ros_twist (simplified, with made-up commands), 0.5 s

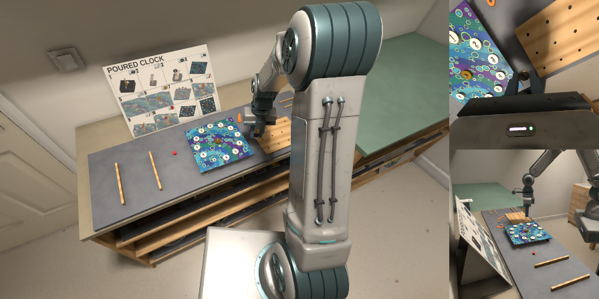R 525 70 94, 0 0 -100, 6 -100 0, 22. Base. Camera -3 156 696, 59 4 -80, 7 -100 0

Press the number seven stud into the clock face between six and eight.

twist: {linear: {x: -0.125, y: 0.195, z: 0.002}, angular: {x: -0.01, y: 0.00, z: -0.51}}
gripper: {position: 0.016}
cmd_vel: {linear: {x: 0.000, y: 0.000}, angular: {z: 0.000}}
